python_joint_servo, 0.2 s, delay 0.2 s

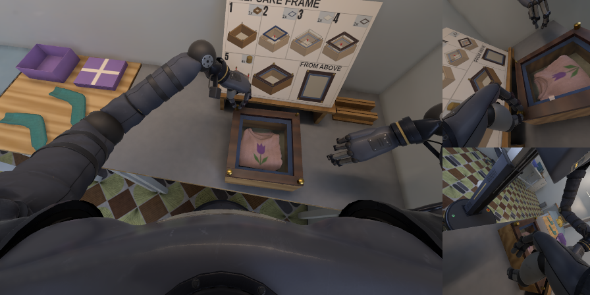R joints -26 55 27 118 100 -96 -102, 304 -361 917, 23 10 -97, -38 93 0, 28, tips 14 25 125, 24 68 125, 6 68 126, -10 40 66, -21 39 60. L joints 51 15 -58 88 66 -71 -25, 506 -57 906, -1 0 -100, -15 99 0, 8, tips 15 -38 125, 23 -56 126, 8 -67 131, -10 -40 66, -21 -39 59. Torso joints 730. Base. Head 0 66. Camera 110 0 1418, 41 0 -91, 0 -100 0
right.servo_j([-0.449, 0.952, 0.479, 2.057, 1.746, -1.673, -1.785])
right.gripper.move(0.028)
right.move_thumb(0.014, 0.025, 0.125)
right.move_index(0.024, 0.068, 0.125)
right.move_middle(0.006, 0.068, 0.126)
right.move_ring(-0.010, 0.040, 0.066)
right.move_little(-0.021, 0.039, 0.060)
left.servo_j([0.892, 0.263, -1.016, 1.539, 1.153, -1.236, -0.435])
left.gripper.move(0.008)
left.move_thumb(0.015, -0.038, 0.125)
left.move_index(0.023, -0.056, 0.126)
left.move_middle(0.008, -0.067, 0.131)
left.move_ring(-0.010, -0.040, 0.066)
left.move_little(-0.021, -0.039, 0.059)
torso.move(0.730)
base.move(0.000, 0.000, 0.000)
head.move(-0.001, 1.151)

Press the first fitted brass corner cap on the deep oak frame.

right.servo_j([-0.449, 0.952, 0.477, 2.056, 1.745, -1.672, -1.786])
right.move_thumb(0.015, 0.024, 0.124)
right.move_middle(0.006, 0.068, 0.125)
left.servo_j([0.896, 0.263, -1.013, 1.541, 1.156, -1.242, -0.432])
left.gripper.move(0.003)
left.move_middle(0.006, -0.056, 0.126)
head.move(0.001, 1.150)
